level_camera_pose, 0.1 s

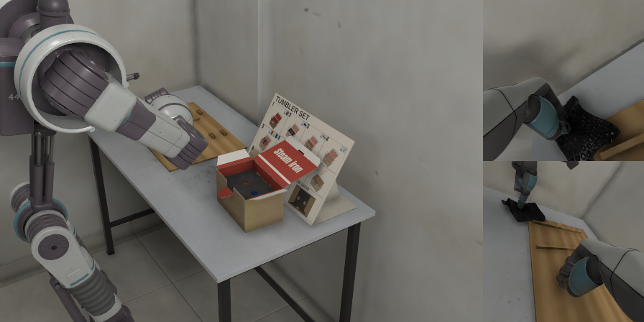R -315 1169 2098, -2 100 2, 13 -1 99, 0, tips 19 54 151, 31 62 154, 6 62 153. L -553 1159 2318, 0 100 -1, 53 -1 -85, 0, tips 20 -42 154, 25 -64 155, 9 -56 78. Base. Camera 1926, -1 52 86, 100 1 0
R421792775498600502513499599000t500500500i500500500m500500500 L362790829500600499553499415000t500500500i500500500m500500500 B500500500

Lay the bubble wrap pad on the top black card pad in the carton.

R422795774499600500513500599000t506527488i498481491m501493496 L362789830500600499553499415000t503479494i504520492
